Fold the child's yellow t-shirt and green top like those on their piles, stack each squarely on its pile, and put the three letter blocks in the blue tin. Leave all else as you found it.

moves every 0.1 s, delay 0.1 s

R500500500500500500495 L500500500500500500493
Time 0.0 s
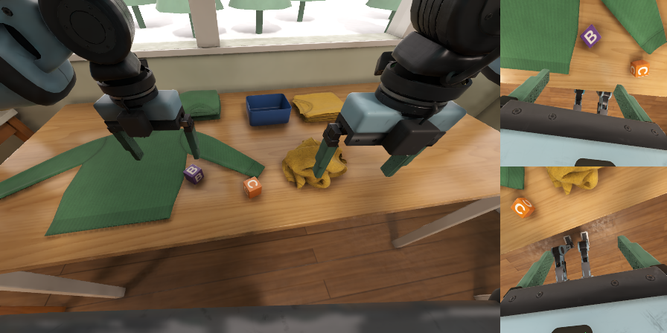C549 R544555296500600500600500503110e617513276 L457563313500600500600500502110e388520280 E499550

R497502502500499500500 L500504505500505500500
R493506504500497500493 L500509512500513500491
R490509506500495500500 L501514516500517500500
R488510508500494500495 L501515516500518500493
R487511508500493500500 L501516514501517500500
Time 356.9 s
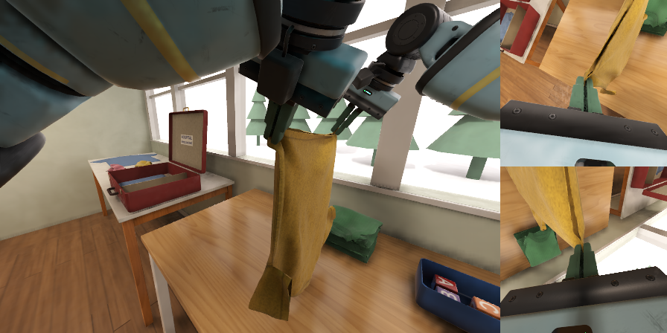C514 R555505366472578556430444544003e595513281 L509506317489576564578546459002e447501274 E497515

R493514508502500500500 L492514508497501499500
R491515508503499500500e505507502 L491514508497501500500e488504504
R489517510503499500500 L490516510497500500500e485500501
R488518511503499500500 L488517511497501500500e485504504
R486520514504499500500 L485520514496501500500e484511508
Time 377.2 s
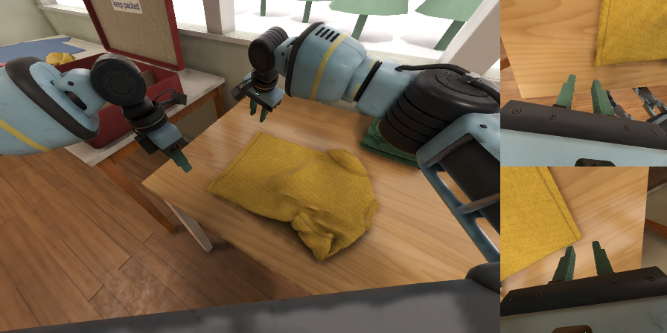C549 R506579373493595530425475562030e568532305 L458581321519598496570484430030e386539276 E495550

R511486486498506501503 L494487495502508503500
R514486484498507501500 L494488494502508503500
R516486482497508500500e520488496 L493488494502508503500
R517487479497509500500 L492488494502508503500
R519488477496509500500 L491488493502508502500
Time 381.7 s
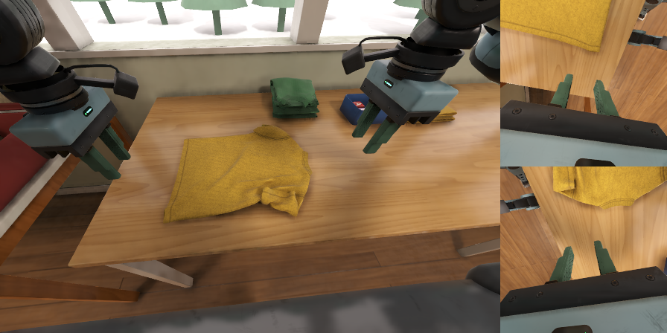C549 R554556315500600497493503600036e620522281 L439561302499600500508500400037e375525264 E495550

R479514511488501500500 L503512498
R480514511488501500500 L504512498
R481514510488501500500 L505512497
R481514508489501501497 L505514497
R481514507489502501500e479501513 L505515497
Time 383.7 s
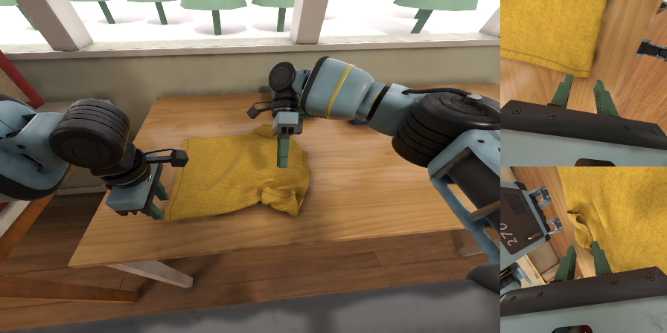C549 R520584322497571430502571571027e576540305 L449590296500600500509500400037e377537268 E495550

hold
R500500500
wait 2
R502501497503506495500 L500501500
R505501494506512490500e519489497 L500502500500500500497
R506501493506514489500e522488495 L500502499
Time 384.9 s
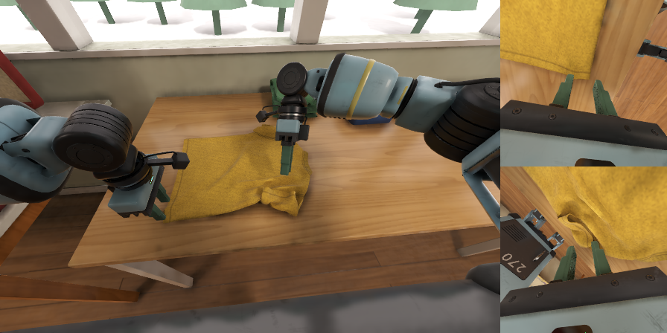C549 R523585318495580440539557572027e586534302 L449591296500600500509500400034e377538268 E495550

R505501495505513491500 L500503500
R504502495505513491500 L499503500
R504502495505513492500 L499503500
R504502495504513492500e508489496 L500503499
R504502496504512492500 L500503499
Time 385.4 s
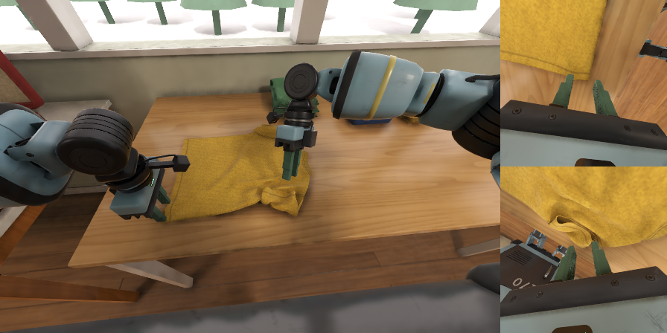C549 R526587315495587451567539562027e594529299 L449593296500600500509500400034e377539268 E495550

R503501496504512493500 L500503499
R503502496504512493500 L500503500
R503502496504512493500 L500502500
R503502496504512494500 L500503500
R503502497504512494500 L500503499
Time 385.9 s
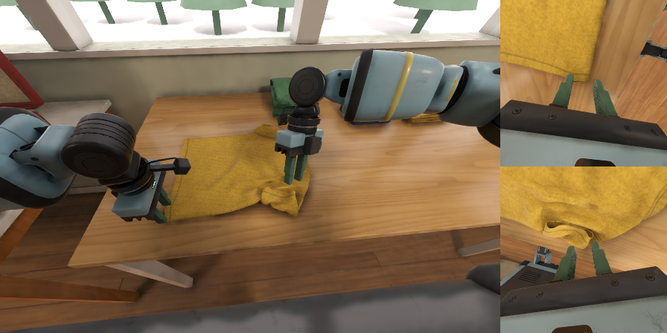C549 R528588313497591459585524547027e597525298 L449594295500600500509500400034e377540267 E495550

R502503497503512494500 L500503499
R502503497503512494500 L500503500
R501502497503512495500 L500503500
R501502497503511495500e503492497 L500503499500500500497
R501503497503511496500 L500503499
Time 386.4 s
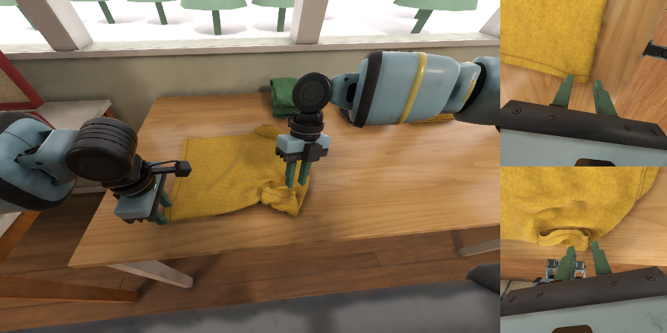C549 R529589311498594465595512527027e599522296 L449596295500600500509500400034e376541267 E495550

R501503497503511496500 L500503499
R500504498503512496500 L500503500
R500505498503512495500 L499503500
R500507499504512496500 L499503500
R500508499504512497500 L500503499
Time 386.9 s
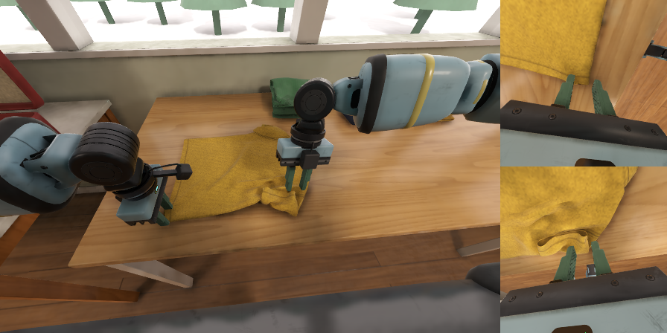C549 R529592310499596472600503506027e599521296 L449598295500600500509500400031e376542267 E495550

R500508499502509497500
R500508498501506498500 L500502499
R500508499501503499500e499498500 L500503500
R500508499 L500503500
R500507499 L500502499
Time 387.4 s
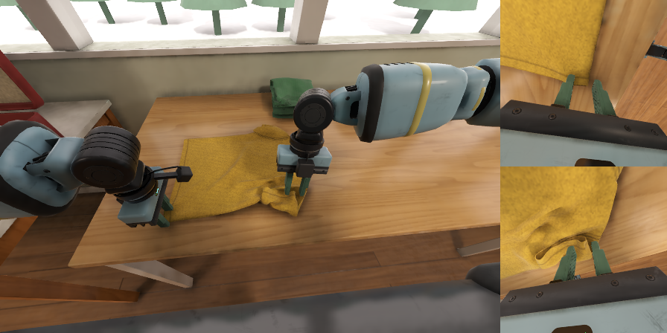C549 R529596309499597476600499493027e599521296 L449599294500600500509500400031e376543267 E495550

R500508498 L500502499
R500508499 L500502500
R500507499 L500502500
hold
hold
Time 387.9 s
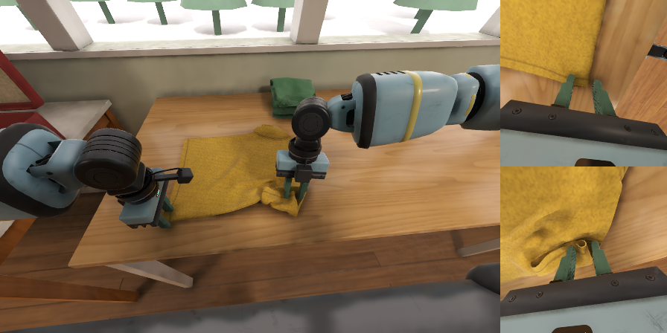C549 R529600309499597476600499493027e599522296 L449600294500600500509500400031e376543267 E495550

R500500500
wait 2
R500501500500500500490
R501501500500500500490
R501501500500500500491
R501501500
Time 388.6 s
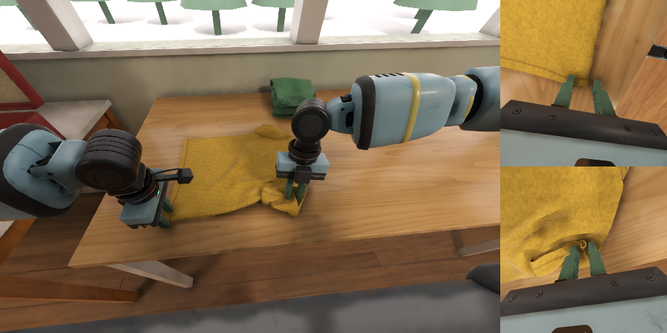C549 R529600309499597476600499493017e599523296 L449600294500600500509500400031e376543267 E495550

hold
R501500500
hold
R500500500500500500495
R500500500
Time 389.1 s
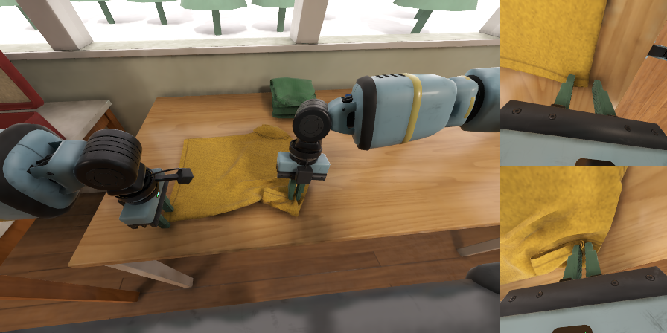C549 R530600309499597476600499493003e599523296 L449600294500600500509500400031e376543267 E495550

R501500500
hold
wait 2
L500501500
L500502500
L500503500
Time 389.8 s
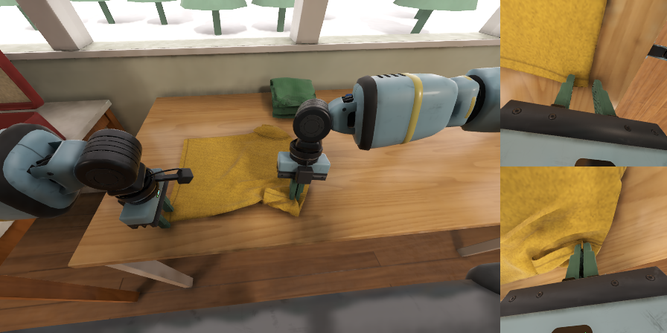C549 R530600309499597476600499493003e600523296 L449600294500600500509500400031e376543267 E495550

L500503500
L500503500
L500503500
L500502501499500500489
L500501503
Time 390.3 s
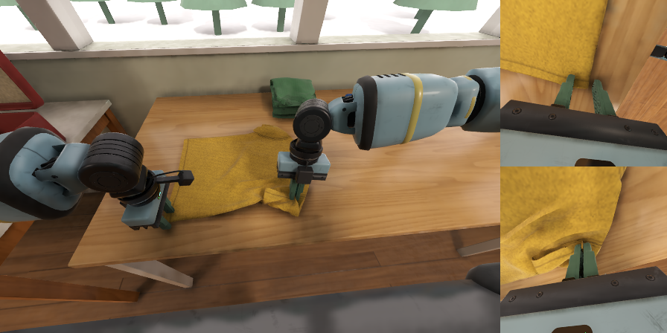C549 R530600309499597476600499493003e600523296 L449602294500600500509500400031e376544267 E495550

L500501505500500500480
L499501505
L499502504500500500495
L499502504500499500495
L500502503
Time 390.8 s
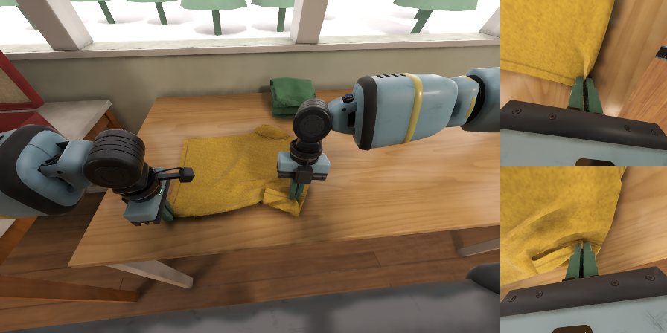C549 R530600309499597476600499493003e600523296 L449602296500600500509500400003e377544268 E495550

L500502502500500500500
hold
hold
R500493500504500500500 L499501501
R500486500508499500500 L499499501
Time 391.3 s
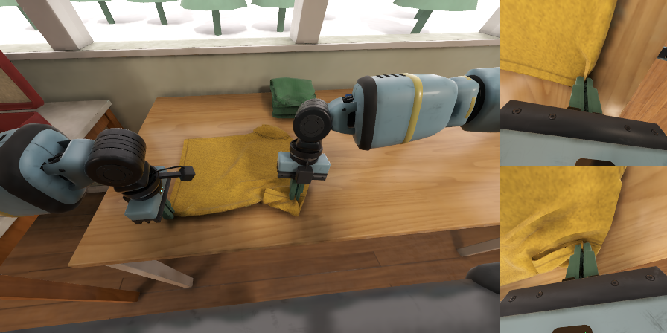C549 R530599308499597478600500493003e600522295 L449602297500600500509500400003e377544268 E495550

R499484499510498500500 L500498501
R499484499509498500500 L500498501
R500484498508498500500 L500497501
R500485497507497500500 L499497501
R500486496507497500500e502486494 L499497501
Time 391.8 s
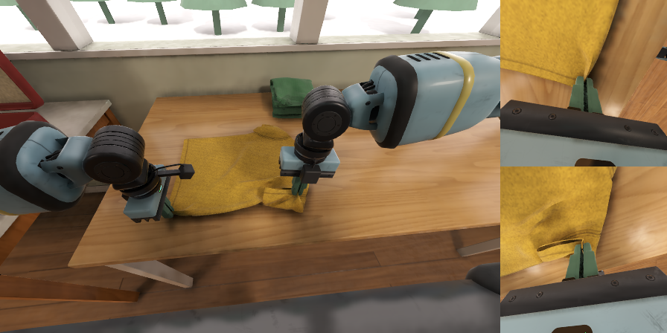C549 R530591308499600493600501497003e602516293 L449601297500600500509500400003e377544268 E495550

R500487495507498499500 L500497501
R500486494506498500500 L500497500
R500486493505497500500 L500498500
R500486491505496500500 L500498500
R500487489505496500500 L500497501
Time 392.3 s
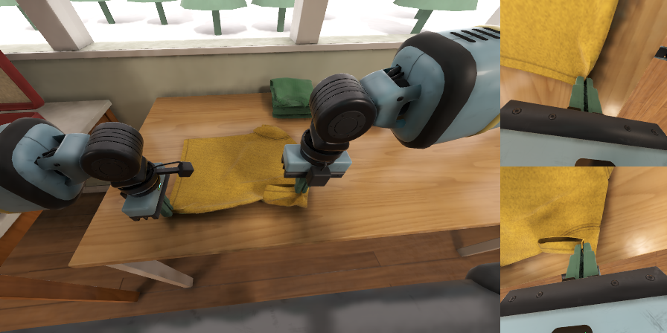C549 R530584305500600505600500502003e604510289 L448600298500600500509500400003e377543268 E495550

R500487488505497500500e505496495
R501488487504497500500e506502497 L500498500
R501490488503497500500 L500497500
R500492489503498500500 L500497501
R500493489503499500500 L500498501
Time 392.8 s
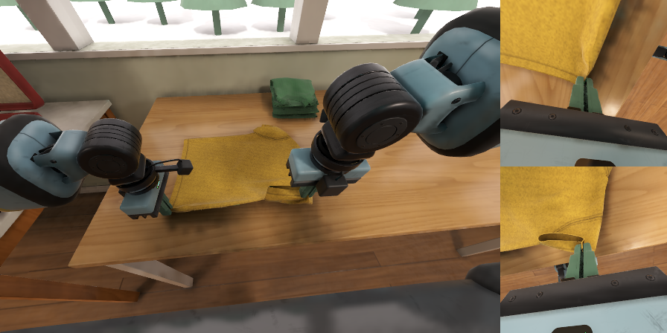C549 R530577297499599514600500508003e607507287 L448598298500600500509500400003e377542268 E495550

R501494490e503502499 L500498501
R501495491501500500500e503506501 L500498500
R501497491501500500500e503505501 L500498500
R501497491501500500500 L500498500
R501498492501500500500 L500498501
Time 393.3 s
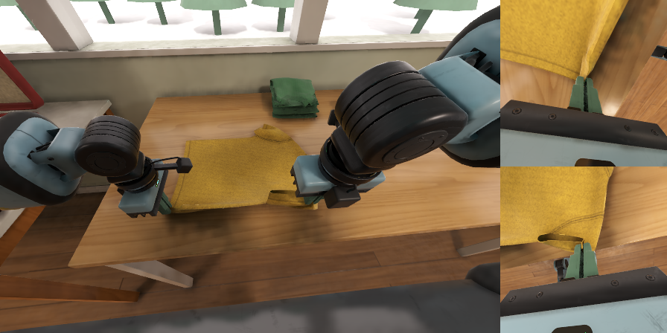C549 R530575293499599516600500509003e608508286 L448597298500600500509500400003e377542268 E495550

hold
R500500499
hold
hold
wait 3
R499493509499498500500 L500496502
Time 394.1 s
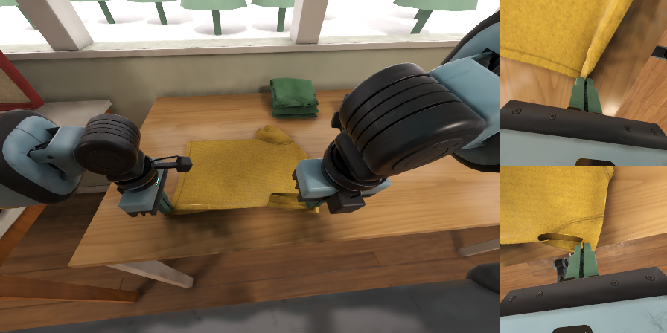C549 R530574291499598517600500509003e608508286 L448597298500600500509500400003e377542268 E495550

R499487518499495500500 L500491505499500500500
R499486522498494499500 L500490507498500500500
R498488522498494499500 L501491507498500500500
R497490522497494499500 L501493507498500499500
R498492522497495499500 L500494508497500499500
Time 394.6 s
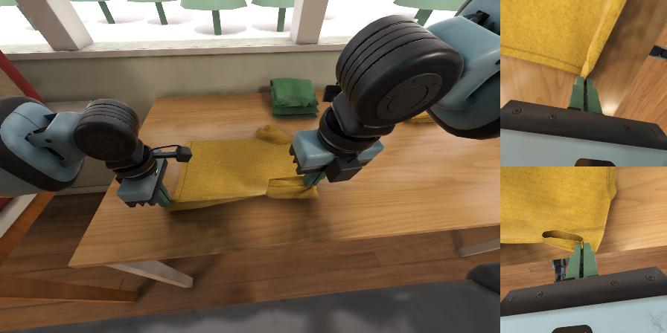C549 R529568301498599514598499518003e608508286 L449592301500600497509497400003e378540269 E495550

R498495522497495499500 L500495507497500500500
R499497522497494499500e493500504 L500497507497500500500
R498500522497494499500 L500499508496500500500
R498502522496494498500 L500500508496500500500
R498504523495493498500 L500501508495500499500
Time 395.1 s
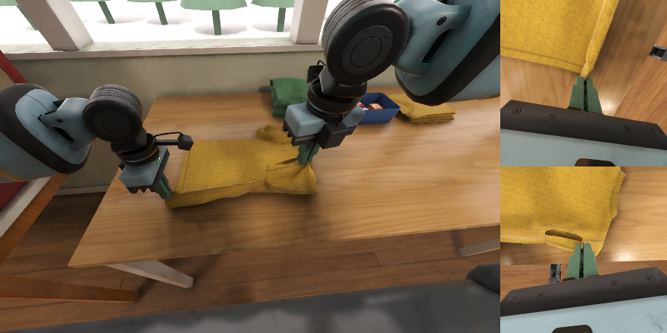C549 R528566314500600506596499529003e603510290 L449590306501600490509490401003e381539272 E495550

R498506523495493499500 L500501509494500499500
R498508523495494499500 L500501509494500499500
R498509522494494498500 L500501508493500499500
R498510522494493498500 L499502508493500500500
R498511521494493498500e482507510 L499502508493500500500e510498508
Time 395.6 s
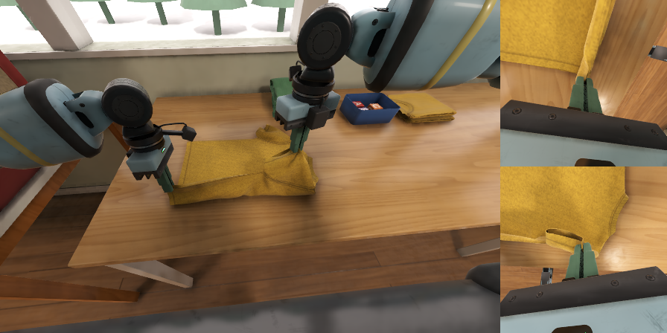C549 R527571327503600494591500542003e596515296 L449591311502597478509478403003e386541276 E495550

R498511520495494498500e482506509 L500502507493500499500
R498512519495494498500e481508509 L499502508494500499500
R498514518496494498500 L499503507494500499500
R498516518496494498500 L500504507493500500500
R499518517496494497500 L500505506493500500500
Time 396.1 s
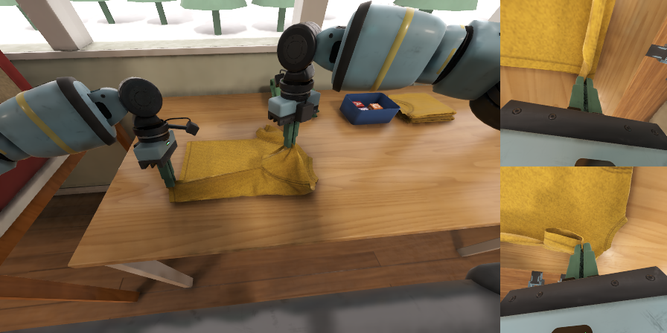C549 R526578337508599485586501552003e585520301 L448592315504594465508465407003e391542280 E495550

R499521516496494497500 L500507506494500500500
R499522514497495497500 L500507505495500499500
R499521513498496497500 L500507504495500499500
R499519510499496498500 L500506504495500500500
R499517508499497499500 L500506504496500500500
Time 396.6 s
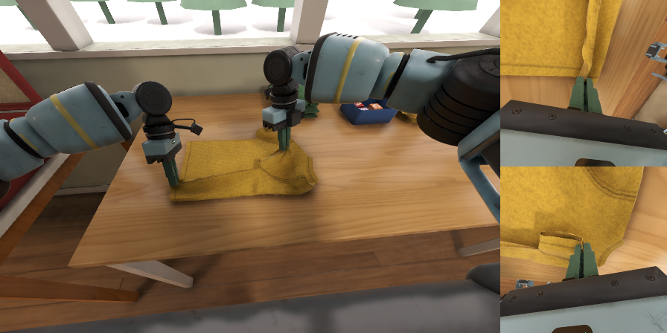C549 R525588344514597480581501559003e577527304 L448596317504590456508456411003e395544282 E495550

R500516507499497499500 L499505503497500500500
R500516506499497498500e488507502 L499505503497500500500
R499516505e491507501 L500505503497500500500
R499515504500499500500e494507501 L500505502e504497503
R500509502500499500500 L500504500e501497501
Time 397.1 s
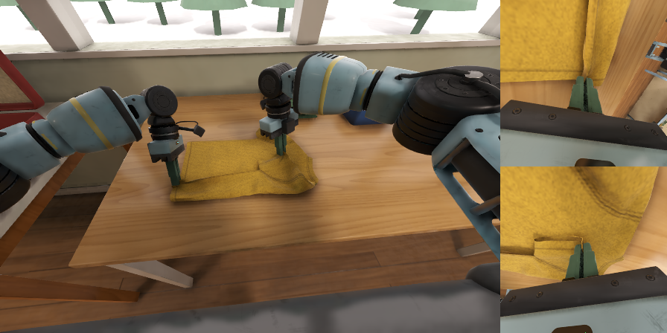C549 R525598347517596479578500562003e571532305 L448599319504587450508450414003e399546285 E495550

L500500500500500500500e500498500
Le500499500
hold
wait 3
R500500500500500500510 L500500501500500500506
R500500500500500500511 L500499501500500500512
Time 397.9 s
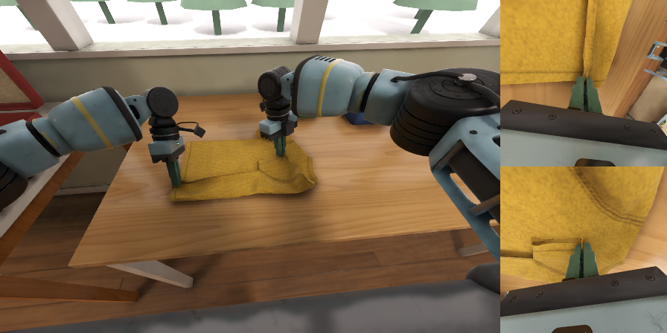C549 R525599348517596479578500563003e570533305 L448599319504587450508450414003e399545285 E495550

L500499501
R501500500500500500514 L499499501500500500503
R501500501 L499499502
R502500502 L500499504501500500500
R503500502501500501500 L500500506502500500500
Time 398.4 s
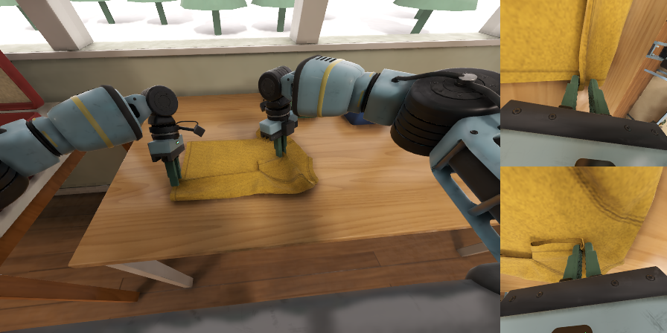C549 R525599348517596479578500563017e570533305 L448599320504587450508450414018e400545285 E495550

R506500504 L499500507504500500500
R507500505502500501500 L499500509505500500500
R506501506502500502500 L499500510506500501503
R506500506503500502500 L500500510507500501500
R505499505503499503505 L500499509508501501500
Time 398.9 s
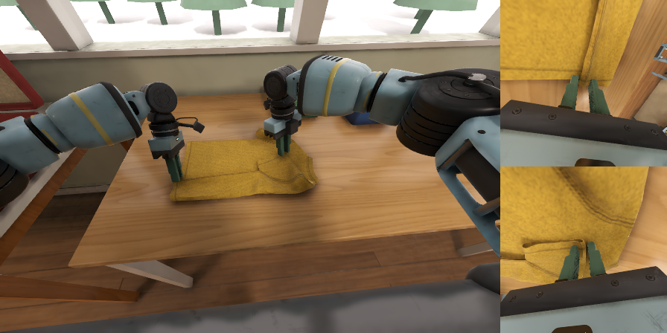C549 R528599350515597481578500563017e573533305 L448599324504590457508457410021e400544285 E495550

R503494504503495504500 L499495508509500501500
R502488505503491505505 L499489508511500501504
R501481505504487506500 L499483508512500501500
R501477504504485506500 L499480507512500501500
R500477504505484505500 L500480507511500501500e492485495
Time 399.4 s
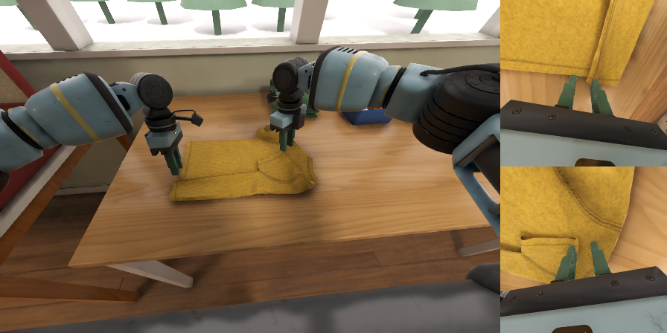C549 R530592353508599490567502574025e581529303 L447593329502597477508476403025e395539283 E495550

R500478504505485503500 L500482506508500501500e495485496
R499479504505486502500 L500483505507500500500
R499478504505485502503 L501484505507500500503
R498478503506485502500 L501484505506500501500
R498478504506485501500e505487496 L501483505505500501503
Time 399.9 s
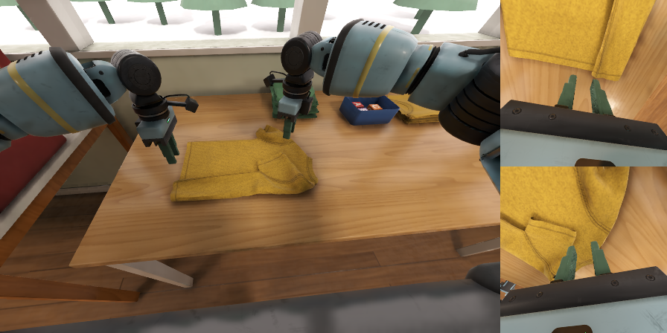C549 R530581355504600501543497590028e585524302 L447584332501600492508492401028e393533281 E495550

R497477505506485501500e503486496 L502483504505500500500
R496477504507484501500 L502483504504500500500
R496476503507484501500 L502483503503500500500
R496477503507485500500 L503484503
R497486502504490500500 L502491501
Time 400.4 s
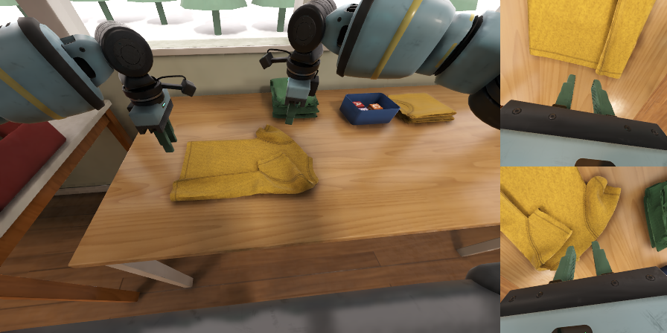C549 R528567357499599515514486598028e588517299 L448574334500600500509500400029e393529281 E495550

hold
hold
hold
B501500500
B509500500
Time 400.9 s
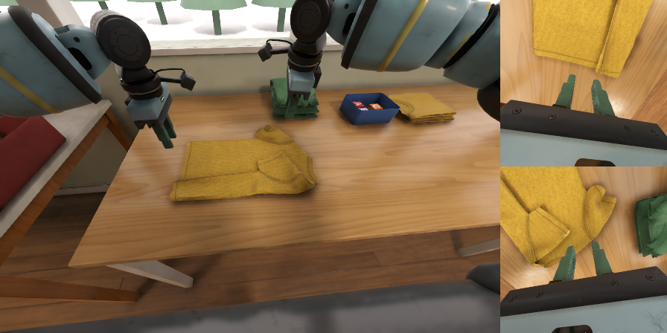C549 R527565358499599517508483598028e588517299 L449573335500600500508499400029e394528281 E495550

B524500500
B540500501
L499503505 B549500501
B549500501
B542500501
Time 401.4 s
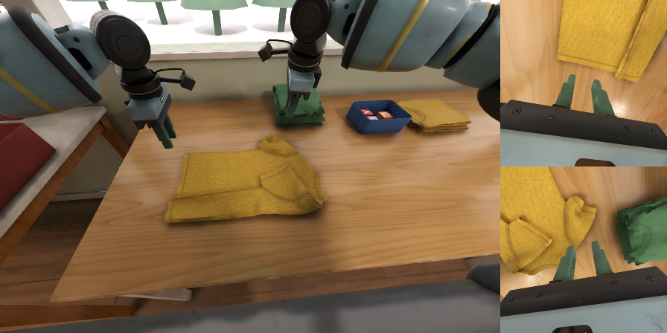C550 R527565358499599516509484598028e588517298 L449573334500600499509499400029e394528280 E495550

B528500501
B512500500
R500498497501500500500
hold
hold
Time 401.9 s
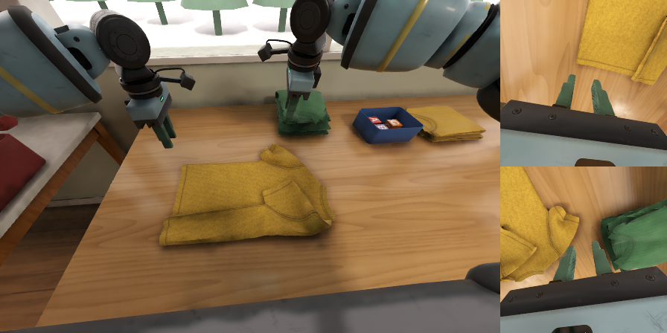C549 R527565358499598517509483598028e588517300 L449572335500600500508499400029e394528282 E495550

hold
hold
hold
hold
R499504501499495500500 L500503500
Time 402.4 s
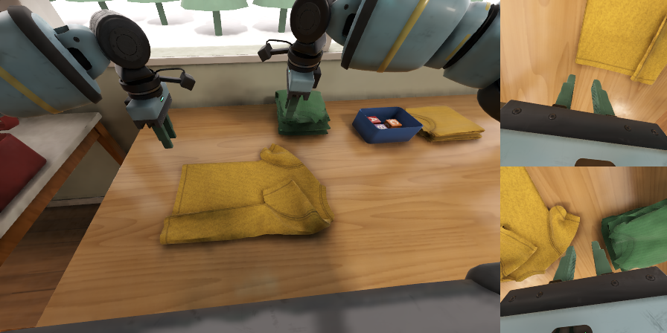C549 R527565358499598517509483598028e588517299 L449573335500600499508499400029e394528281 E495550

R498508501499490499500 L500506501
R498511501498488499500 L500508502
R498512502498487499500 L501509501
R497513502498485498500 L501510501
R497513502498484498500 L501510501
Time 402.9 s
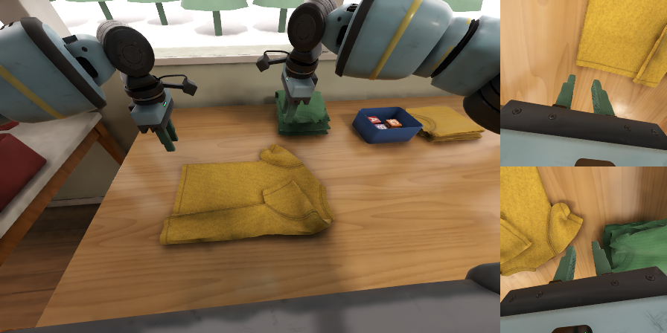C549 R526570359497599514489486598028e587520300 L449576335500600499509499400029e394530281 E495550

R497514502498483498500 L500510502
R497514502498483499500 L500510502
R497515502497483499500e493507503 L501511502
R497515502497482498500e491505503 L501511501
R497514502498482498500 L500511501
